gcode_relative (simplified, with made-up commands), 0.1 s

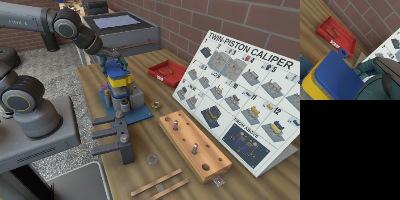R 370 -55 153, 0 0 -100, 100 -1 0, 46, tips 13 9 105, 20 68 105, 5 68 105. Base. Camera 252 -620 457, 33 72 -62, 90 -44 -3

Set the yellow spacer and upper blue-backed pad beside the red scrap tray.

G91 G1 X-0.9 Y0.1 Z6.0 A0.0 B0.0 C0.0 S31.8
